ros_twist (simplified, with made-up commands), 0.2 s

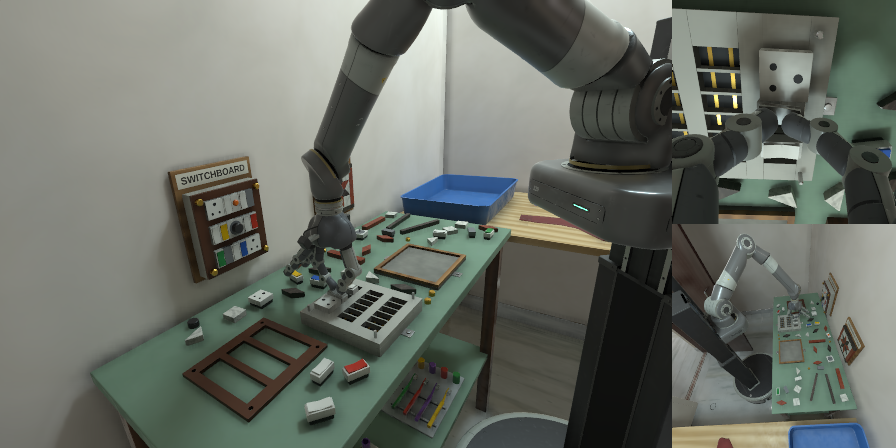R 561 -113 895, 0 0 -100, 78 -62 0, 2, tips 0 -18 175, 30 125 157, 0 8 174, -30 123 159. Base. Camera 532 602 1291, 2 -94 -33, -100 0 -8

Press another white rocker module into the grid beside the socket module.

twist: {linear: {x: 0.002, y: 0.004, z: -0.040}, angular: {x: 0.00, y: 0.00, z: 0.00}}
gripper: {position: 0.017}
thumb: {thumb_x: 0.000, thumb_y: 0.000, thumb_z: 0.000}
index: {index_x: 0.000, index_y: 0.000, index_z: 0.000}
middle: {middle_x: 0.000, middle_y: 0.021, middle_z: 0.003}
ring: {ring_x: 0.000, ring_y: -0.005, ring_z: 0.005}
cmd_vel: {linear: {x: 0.000, y: 0.000}, angular: {z: 0.00}}
